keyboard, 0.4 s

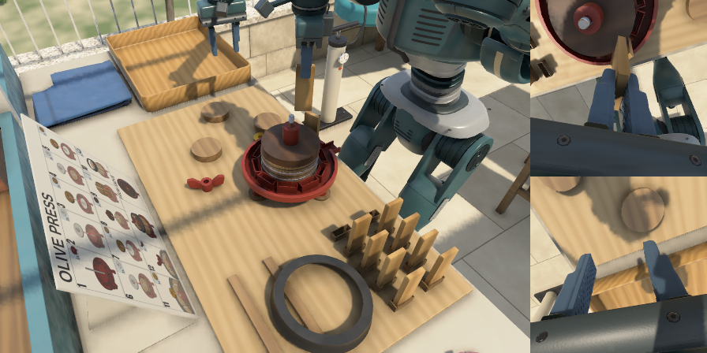R -109 473 929, 0 100 0, -94 0 -35, 47. L 77 404 699, 1 100 -1, 4 1 100, 9. Base. Camera 694, -1 71 70, 100 1 0

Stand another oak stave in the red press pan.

L> a15 f54 w24 e3 x9
